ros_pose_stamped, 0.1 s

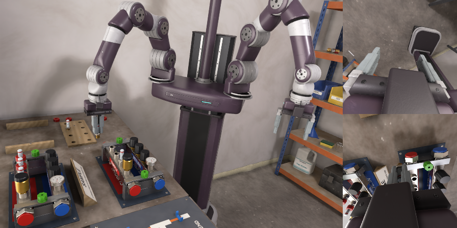R 436 -292 135, 0 -1 -100, -77 64 0, 12. L 242 416 227, 0 0 -100, 0 -100 0, 94. Base. Camera 1235 276 600, -88 -30 -36, -35 93 10
right_pose: {position: {x: 0.4357, y: -0.2916, z: 0.1347}, orientation: {x: 0.425, y: -0.905, z: 0.004, w: 0.003}}
right_gripper: {position: 0.0122}
left_pose: {position: {x: 0.2417, y: 0.4164, z: 0.2265}, orientation: {x: 1.000, y: 0.000, z: 0.000, w: 0.000}}
left_gripper: {position: 0.0940}
base: {forward: 0.0000, left: 0.0000, turn_left: 0.000}

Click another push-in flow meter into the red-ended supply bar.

right_pose: {position: {x: 0.4588, y: -0.2364, z: 0.1448}, orientation: {x: 0.425, y: -0.905, z: -0.001, w: 0.000}}
right_gripper: {position: 0.0092}
left_pose: {position: {x: 0.2419, y: 0.4166, z: 0.2264}, orientation: {x: 1.000, y: 0.000, z: 0.000, w: 0.001}}
base: {forward: 0.0000, left: 0.0001, turn_left: 0.000}
